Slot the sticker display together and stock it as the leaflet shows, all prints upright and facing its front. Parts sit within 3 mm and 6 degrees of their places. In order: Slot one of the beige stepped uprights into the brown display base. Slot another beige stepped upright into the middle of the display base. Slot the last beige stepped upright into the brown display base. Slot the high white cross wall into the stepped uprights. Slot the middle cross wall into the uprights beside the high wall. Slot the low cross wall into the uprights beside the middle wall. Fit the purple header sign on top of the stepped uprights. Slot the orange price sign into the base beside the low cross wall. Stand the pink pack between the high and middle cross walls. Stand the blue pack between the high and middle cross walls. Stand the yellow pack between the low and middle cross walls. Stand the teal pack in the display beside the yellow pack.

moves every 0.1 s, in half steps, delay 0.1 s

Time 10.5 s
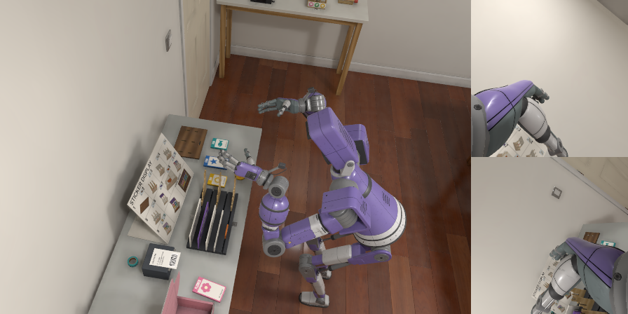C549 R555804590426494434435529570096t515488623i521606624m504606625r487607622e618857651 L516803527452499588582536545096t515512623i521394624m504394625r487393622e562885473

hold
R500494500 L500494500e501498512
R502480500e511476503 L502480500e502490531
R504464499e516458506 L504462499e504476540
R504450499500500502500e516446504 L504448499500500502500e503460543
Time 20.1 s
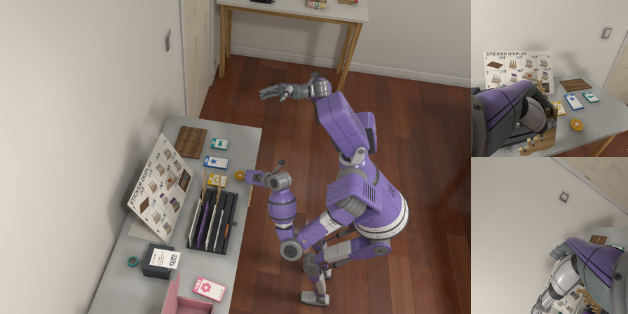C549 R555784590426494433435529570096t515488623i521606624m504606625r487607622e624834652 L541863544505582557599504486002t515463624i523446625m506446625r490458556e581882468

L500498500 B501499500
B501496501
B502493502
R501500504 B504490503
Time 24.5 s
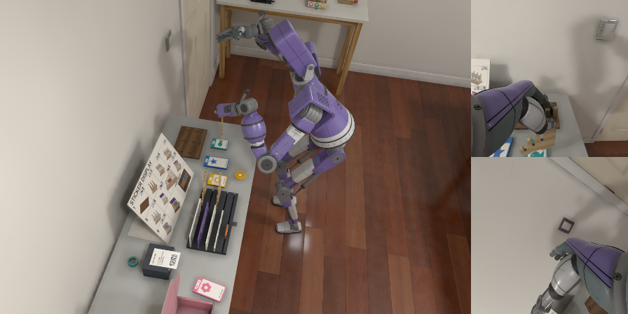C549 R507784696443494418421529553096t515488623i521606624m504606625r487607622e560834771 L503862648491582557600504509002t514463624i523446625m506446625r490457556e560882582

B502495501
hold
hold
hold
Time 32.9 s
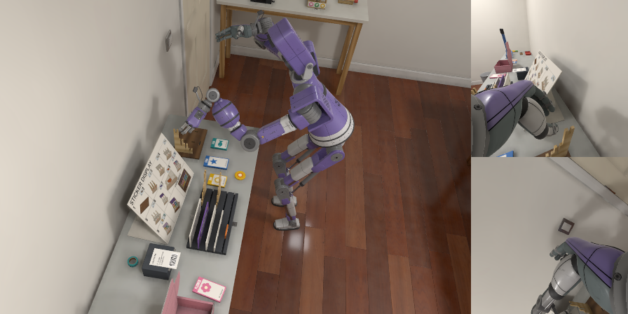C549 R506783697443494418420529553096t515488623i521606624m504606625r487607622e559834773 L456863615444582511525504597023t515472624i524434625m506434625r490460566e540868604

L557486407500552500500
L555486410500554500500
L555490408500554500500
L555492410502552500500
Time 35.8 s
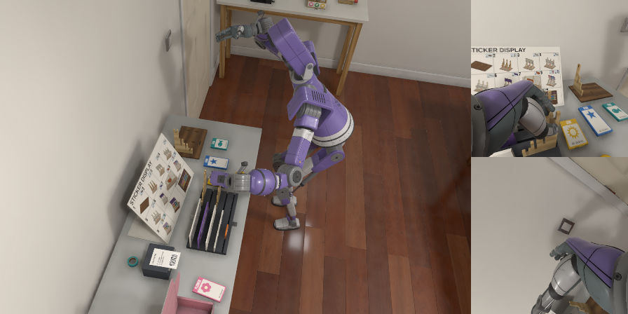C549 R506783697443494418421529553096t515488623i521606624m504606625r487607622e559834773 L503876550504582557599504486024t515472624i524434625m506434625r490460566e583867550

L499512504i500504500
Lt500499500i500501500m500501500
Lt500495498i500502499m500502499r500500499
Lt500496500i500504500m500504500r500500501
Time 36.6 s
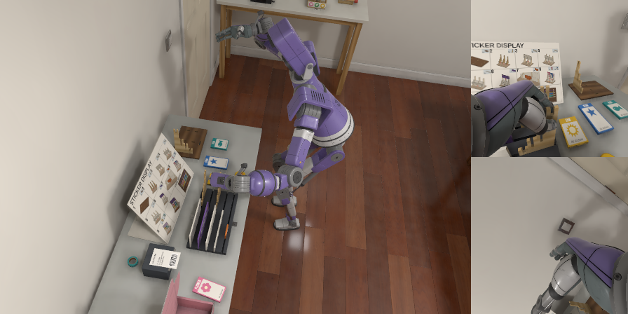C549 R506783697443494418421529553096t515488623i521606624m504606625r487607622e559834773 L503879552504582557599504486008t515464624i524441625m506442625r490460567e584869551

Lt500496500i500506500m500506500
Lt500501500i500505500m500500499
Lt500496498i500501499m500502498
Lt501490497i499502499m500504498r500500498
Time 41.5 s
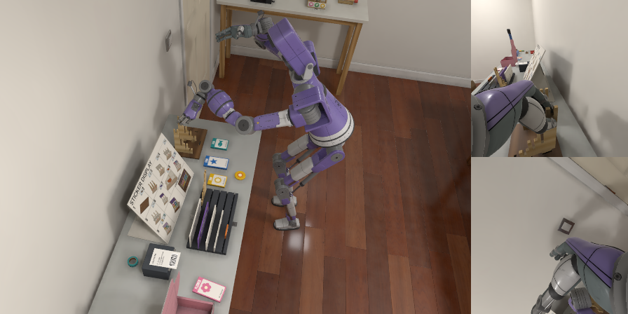C549 R506783697443494418421529553096t515488623i521606624m504606625r487607622e559834773 L449877642445584501513508599002t515463624i523446626m507447625r490457556e534858619

L500500500500504502500
hold
L502502500500504502500
hold
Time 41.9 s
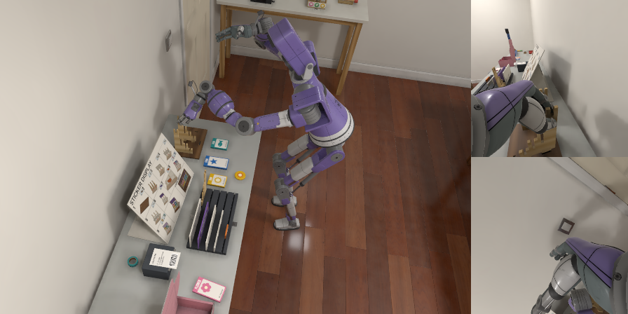C549 R506783697443494418421529553096t515488623i521606624m504606625r487607622e559834773 L449877642444583502515508599002t515463624i523446626m507447625r490457556e534859619

hold
hold
hold
L500500500502498501500
L500504500
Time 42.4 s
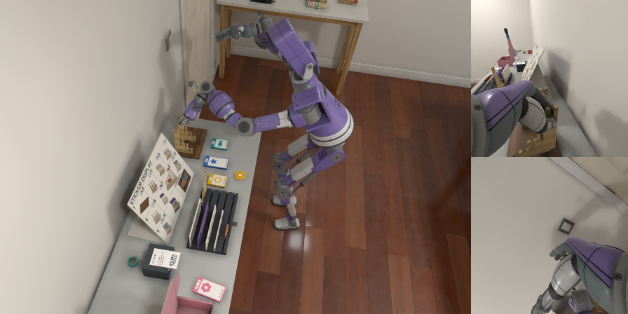C549 R506783697443494418421529553096t515488623i521606624m504606625r487607622e559834773 L449877642444583502515507599002t515463624i523446626m507447625r490457556e534859618

L500512500
L500518500
L500514500
L500514500
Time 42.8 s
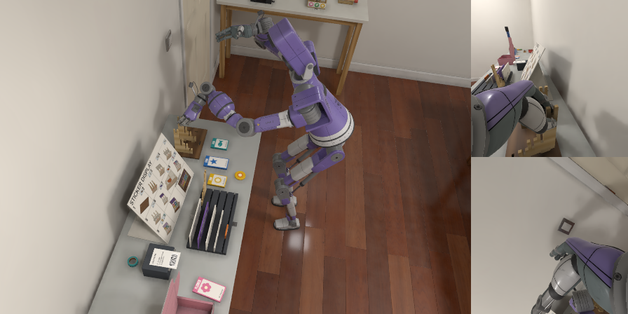C549 R506783697443494418421529553096t515488623i521606624m504606625r487607622e559834773 L449879642443582503515507599001t515463624i523446626m507447625r490457556e535860618

hold
hold
hold
L500498500
L498492500
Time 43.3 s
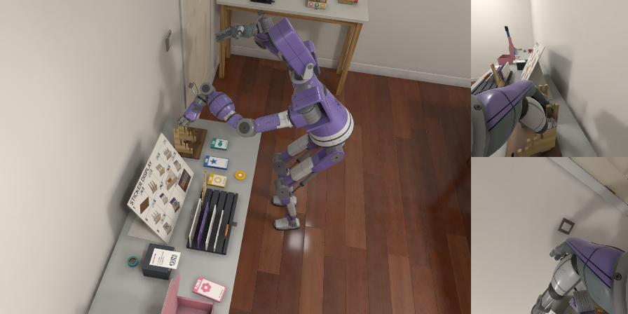C549 R506783697443494418421529553096t515488623i521606624m504606625r487607622e559834773 L449879642443582503515507599001t515463624i523446626m507447625r490457556e535861618

L498490500
hold
hold
hold
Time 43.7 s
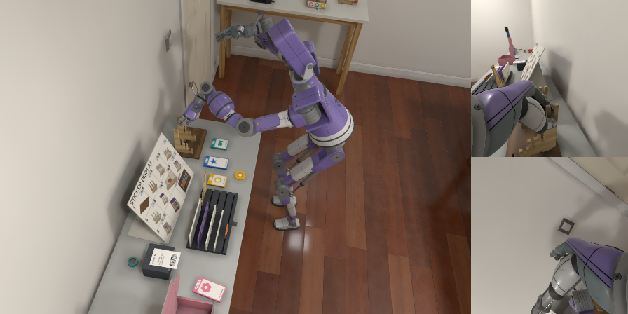C549 R506783697443494418421529553096t515488623i521606624m504606625r487607622e559834773 L449878642444583503515506599002t515463624i523446626m507447625r490457556e534860618

L500498498
L501498496
Le496496493
L502500500500500498500
L500500500
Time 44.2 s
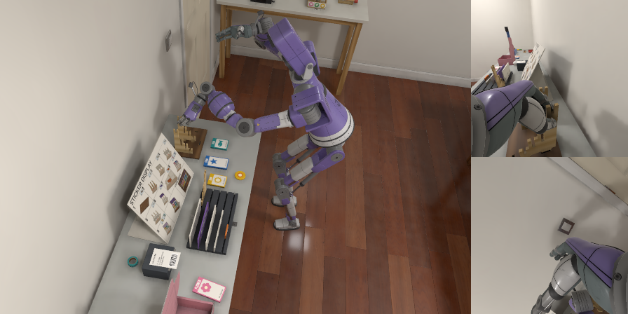C549 R506783697443494418421529553096t515488623i521606624m504606625r487607622e559834773 L449878642444583503515507599002t515463624i523446626m507447625r490457556e534860618

hold
hold
hold
L500500502
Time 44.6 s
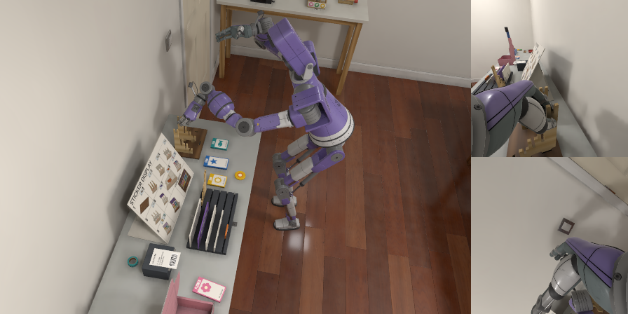C549 R506783697443494418421529553096t515488623i521606624m504606625r487607622e559834773 L449878642444583503515507599002t515463624i523446626m507447625r490457556e534859617

L503500503500502500500
hold
L502502500
hold
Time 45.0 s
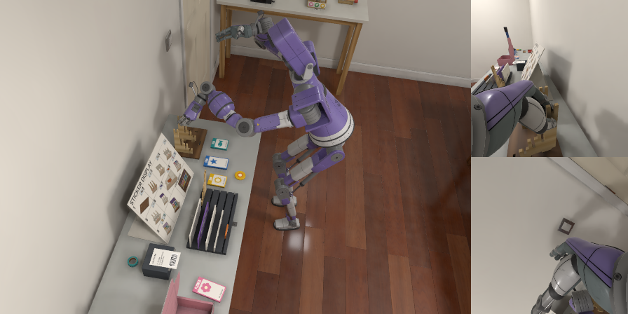C549 R506783697443494418421529553096t515488623i521606624m504606625r487607622e559834773 L449878642444583503516507599002t515463624i523446626m507447625r490457556e534860617

hold
hold
L498500499
L497500497
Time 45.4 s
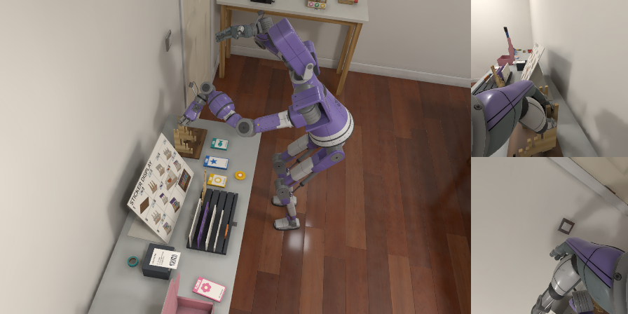C549 R506783697443494418421529553096t515488623i521606624m504606625r487607622e559834773 L450878642444583503516507599002t515463624i523446626m507447625r490457556e534860617

hold
hold
L500502500
hold
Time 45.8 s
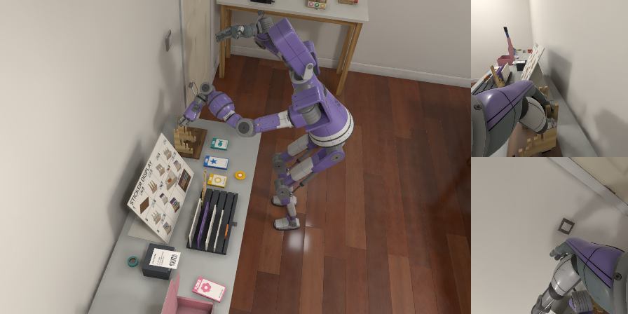C549 R506783697443494418421529553096t515488623i521606624m504606625r487607622e559834773 L449878642444583503516507599002t515463624i523446626m507447625r490457556e534860617

hold
hold
L502500501
L503504503
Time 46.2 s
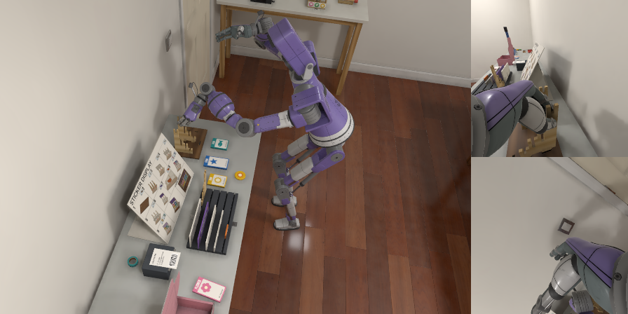C549 R506783697443494418421529553096t515488623i521606624m504606625r487607622e559834773 L449879642444583503516507599002t515463624i523446626m507447625r490457556e534860617

L500512502
L500516502
L500514500
L500514500
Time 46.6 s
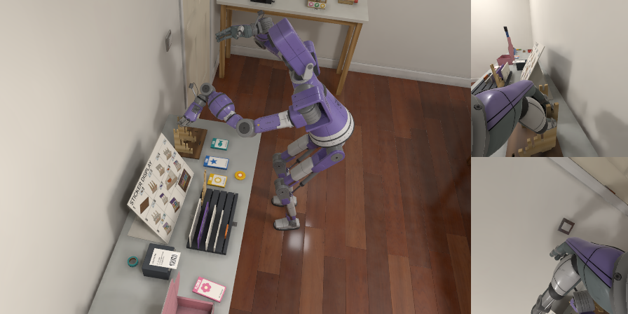C549 R506783697443494418421529553096t515488623i521606624m504606625r487607622e559834773 L449880642444583503516507599001t515463624i523446626m507447625r490457556e535860617

hold
hold
L500498500t501488497m499505498
L500490500500500500500
L500490500
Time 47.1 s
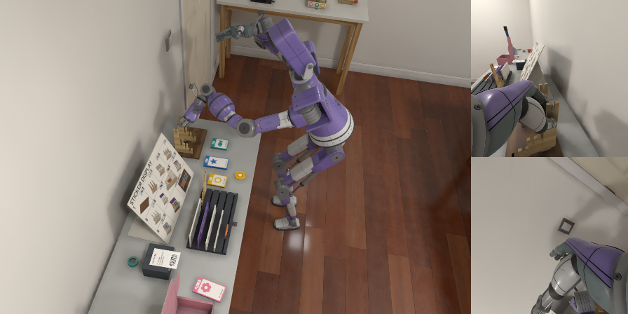C549 R506783697443494418421529553096t515488623i521606624m504606625r487607622e559834773 L449880642444583503516507599002t515463624i523446626m507447625r490457556e535861617

L500492500
hold
hold
hold
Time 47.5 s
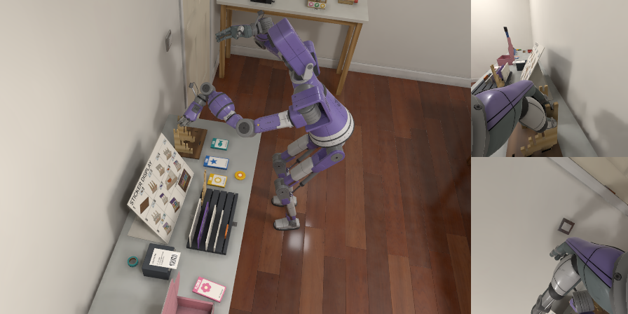C549 R506783697443494418421529553096t515488623i521606624m504606625r487607622e559834773 L449879642444583503516507599002t515463625i523446626m507446625r490457556e534860617

L499498496501498496500
L499498494502498491500
L499498496502498491500
hold
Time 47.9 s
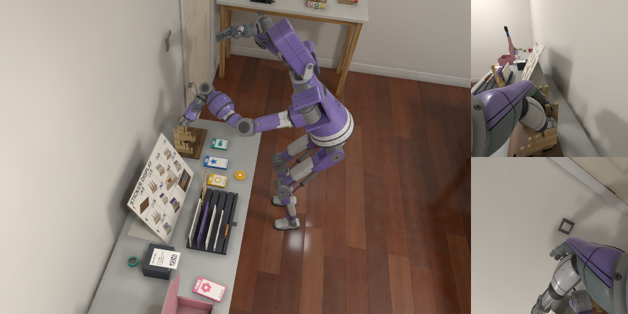C549 R506783697443494418421529553096t515488623i521606624m504606625r487607622e559834773 L449879642446584503515506599002t515463625i523446626m507446625r490457556e534859618

hold
hold
hold
L500500500502502500500
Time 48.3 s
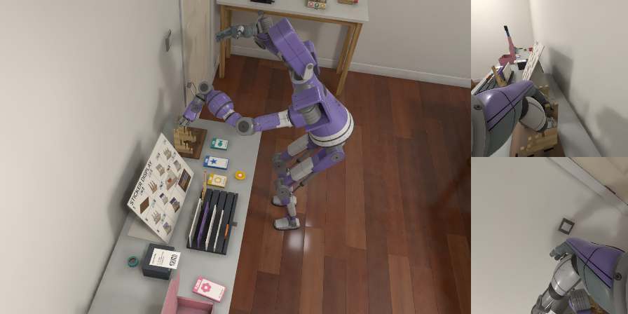C549 R506783697443494418421529553096t515488623i521606624m504606625r487607622e559834773 L449879642448585503514505599002t515463625i523446626m507446625r490457556e534859618

L502500500
L502502500
hold
L500504500
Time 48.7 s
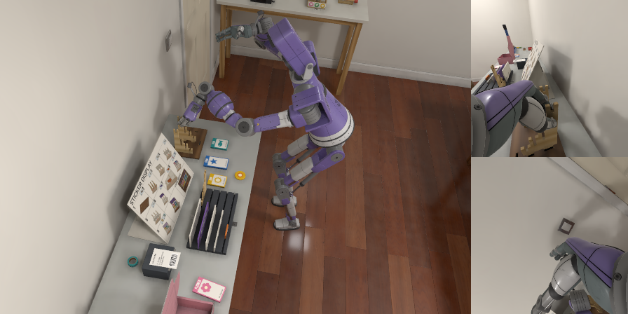C549 R506783697443494418421529553096t515488623i521606624m504606625r487607622e559834773 L450879642448585505515504599002t515463625i523446626m507446625r490457556e534859618

hold
hold
hold
L498502500
L498504500
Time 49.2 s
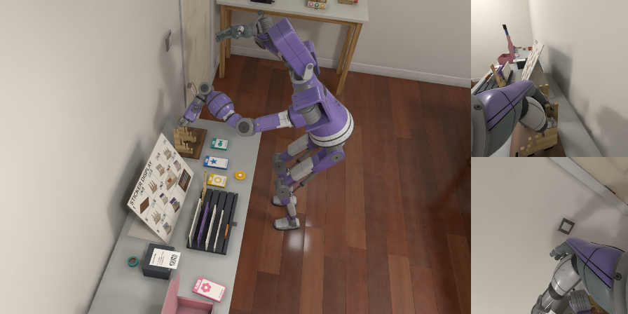C549 R506783697443494418421529553096t515488623i521606624m504606625r487607622e559834773 L450879642448585505515504599002t515463625i523446626m507446625r490457556e534859618

L498512500
L500518500
L500516500
L500512500
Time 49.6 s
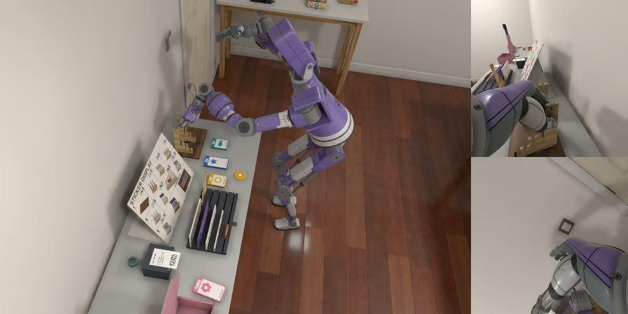C549 R506783697443494418421529553096t515488623i521606624m504606625r487607622e559834773 L449881642448585505515504599002t515463625i523446626m507446625r490457556e534860618

hold
L500506500501500498500
hold
hold
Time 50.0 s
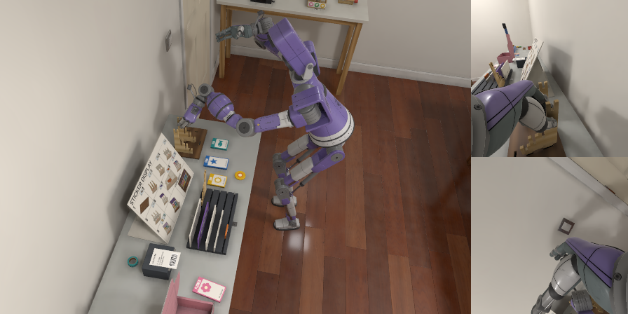C549 R506783697443494418421529553096t515488623i521606624m504606625r487607622e559834773 L449882642448585505515504599002t516463625i523446626m507446625r490457556e535860618

L500500500
L500494500t500488495i500504498
L500492500
L498492500
hold
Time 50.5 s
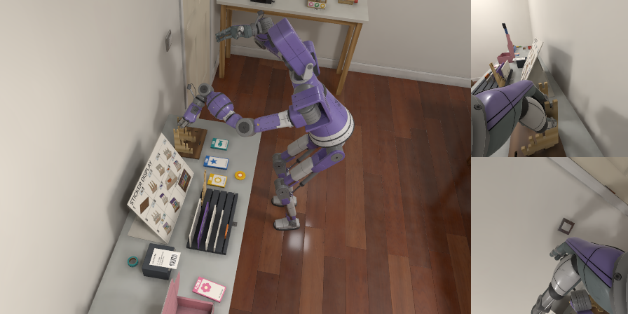C549 R506784697443494418421529553096t515488623i521606624m504606625r487607622e559834773 L449881642449586505515503599002t515462624i524446625m507446626r490457556e534860618

hold
hold
L500498502498500499500
L501496506495500495500
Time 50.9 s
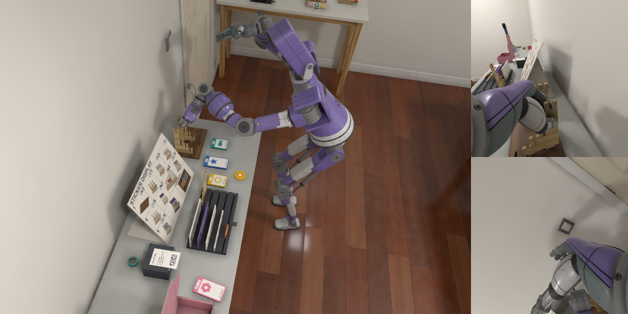C549 R506783697443494418421529553096t515488623i521606624m504606625r487607622e559834773 L449881642449586505515503599002t515462624i524446625m507446626r490457556e534859618

L501498506
hold
Le497494495
hold
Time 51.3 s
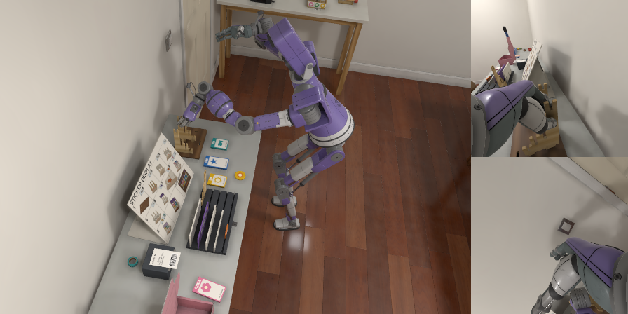C549 R506783697443494418421529553096t515488623i521606624m504606625r487607622e559834773 L449880642451587503516505599002t515462624i524446625m507446626r490457556e534858620

hold
hold
L500500502498498499500e494490501
L500500502497496497500e492484502
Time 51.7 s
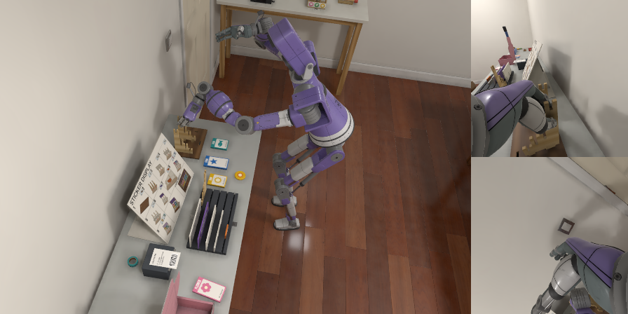C549 R506783697443494418421529553096t515488623i521606624m504606625r487607622e559834773 L449880642451587503515505599002t515462624i524446625m507446626r490457556e533857619

L500500500e494486501
L500502500e498492499
Le497496497
L500502500
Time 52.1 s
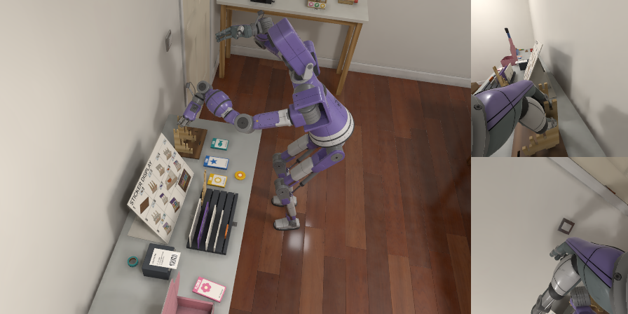C549 R506783697443494418421529553096t515488623i521606624m504606625r487607622e559834773 L449881643452588501514506599002t515462624i524446625m507446626r490457556e532855619

hold
L500500500
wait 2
L500506500498500500500
L500512500t500489497m499507497
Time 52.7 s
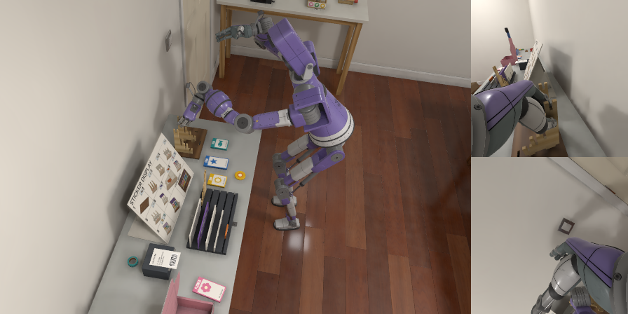C549 R506783697443494418421529553096t515488623i521606624m504606625r487607622e559834773 L449881643452588501514506599002t515462624i524446625m507446626r490457556e532855619

L500514500
L500514500
L500514500500500498500
hold
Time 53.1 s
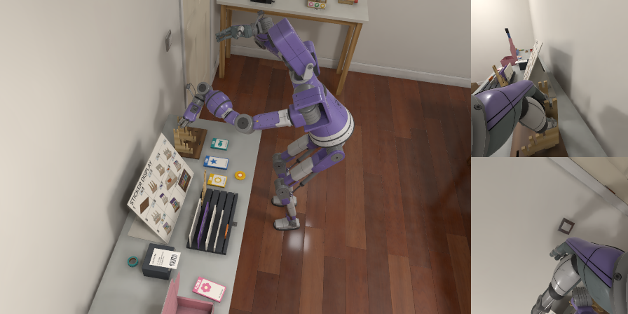C549 R506783697443494418421529553096t515488623i521606624m504606625r487607622e559834773 L449883642451587500514507599002t515463625i524446625m506446625r490457556e532856619

hold
L500496500
L500490500
L500488500
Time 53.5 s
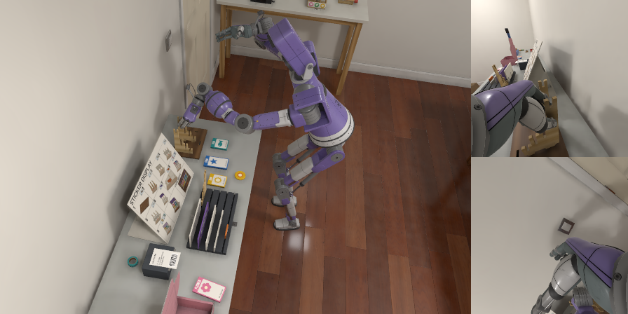C549 R506783697443494418421529553096t515488623i521606624m504606625r487607622e559834773 L449883642452588500514507599002t515463625i524446625m506446625r490457556e532856619

L500490500
hold
hold
hold
